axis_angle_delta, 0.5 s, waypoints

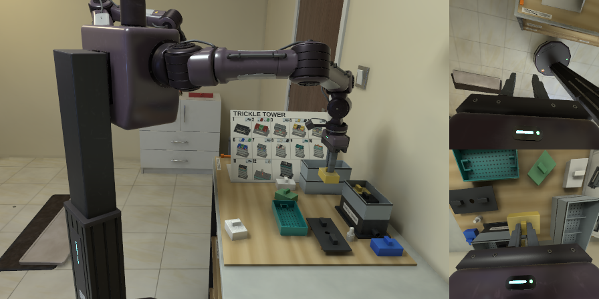R 531 -420 167, 0 -1 -100, 65 76 0, 11. L 384 258 335, 0 0 -100, -55 -83 0, 34. Base. Camera -451 -916 584, 66 67 -34, 73 -69 5

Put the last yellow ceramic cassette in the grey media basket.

right position: -0.5 -5.7 3.1; rotation: 0.00 0.00 -1.00 33.5; gripper: 0.0
left position: -0.1 0.0 0.0
base: 0.0 0.0 0.0
